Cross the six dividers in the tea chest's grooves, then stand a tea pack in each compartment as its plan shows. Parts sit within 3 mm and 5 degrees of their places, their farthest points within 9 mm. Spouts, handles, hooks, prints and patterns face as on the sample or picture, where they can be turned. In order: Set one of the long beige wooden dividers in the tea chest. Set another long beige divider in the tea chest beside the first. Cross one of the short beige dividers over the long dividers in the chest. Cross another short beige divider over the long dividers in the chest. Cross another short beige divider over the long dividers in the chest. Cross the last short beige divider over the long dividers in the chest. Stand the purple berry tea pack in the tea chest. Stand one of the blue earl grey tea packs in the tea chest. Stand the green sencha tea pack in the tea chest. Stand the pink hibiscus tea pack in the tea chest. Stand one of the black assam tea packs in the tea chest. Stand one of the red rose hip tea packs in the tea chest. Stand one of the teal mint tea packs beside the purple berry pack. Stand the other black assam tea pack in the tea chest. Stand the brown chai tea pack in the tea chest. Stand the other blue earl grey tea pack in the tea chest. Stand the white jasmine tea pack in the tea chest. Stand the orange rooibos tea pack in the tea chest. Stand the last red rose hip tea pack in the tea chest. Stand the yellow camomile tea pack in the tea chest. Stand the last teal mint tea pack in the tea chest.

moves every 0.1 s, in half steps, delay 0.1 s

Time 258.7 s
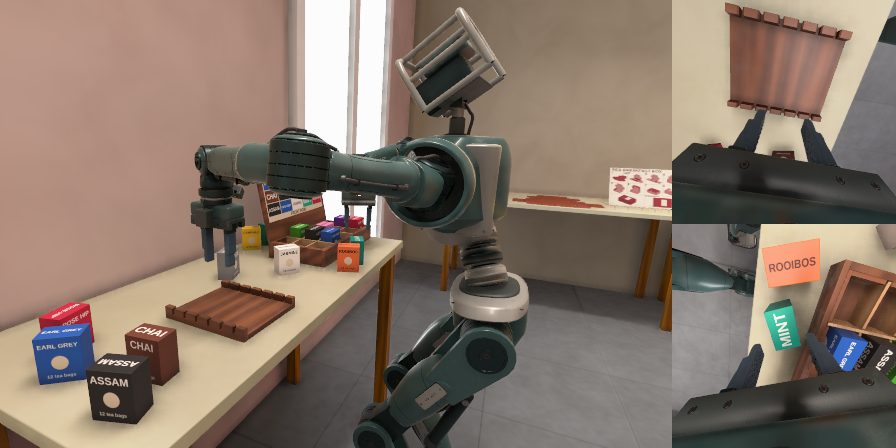C513 R518575554500600501400500497060e567510610 L438568440500600501587500451051e486510383

R500510496
hold
hold
R499500502
hold
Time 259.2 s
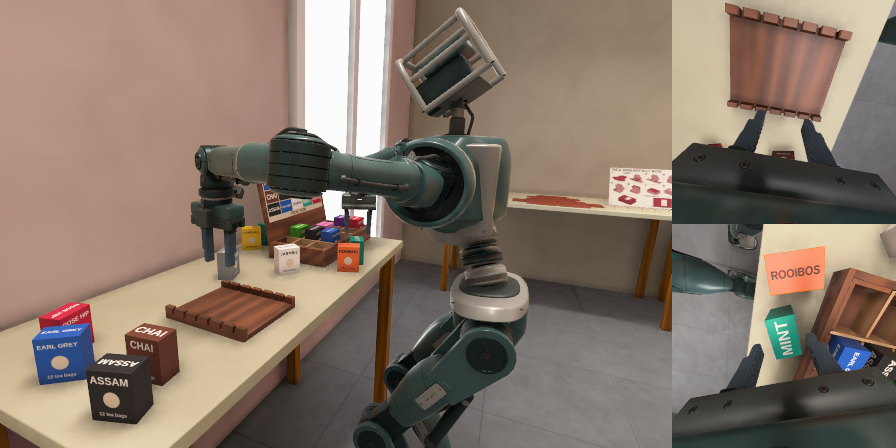C513 R518577553499600500400499497060e566511610 L438568440500600501587500451051e486510383

R499502502
R499516502
R497530501
R497538501
R498538499
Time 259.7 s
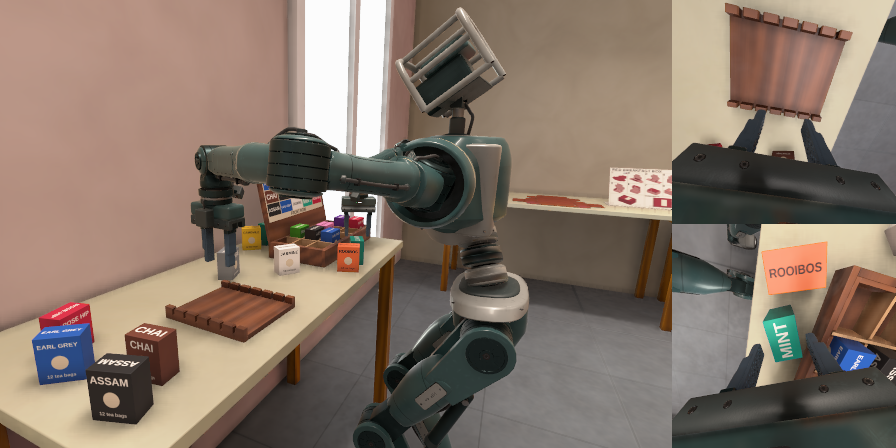C513 R518581554499600500400499497060e566513610 L438568440500600501587500451051e486510383

R500528500
R500518500498500499500
R500508500
hold
